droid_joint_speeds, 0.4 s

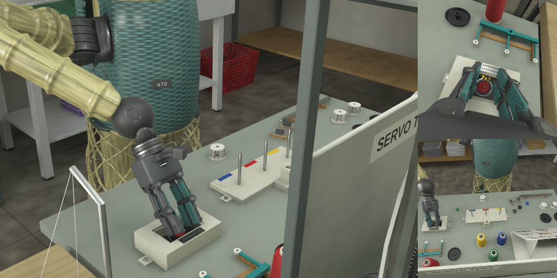R joints 126 41 44 116 69 36 63, 796 -139 59, 57 25 -78, 39 -92 0, 34. Torso joints 468. Camera 1600 -402 675, -83 33 -45, 36 93 1

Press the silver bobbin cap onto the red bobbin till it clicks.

[0.21, -0.13, 0.11, 0.09, 0.23, 0.20, 0.12, 0.65, 0.000]
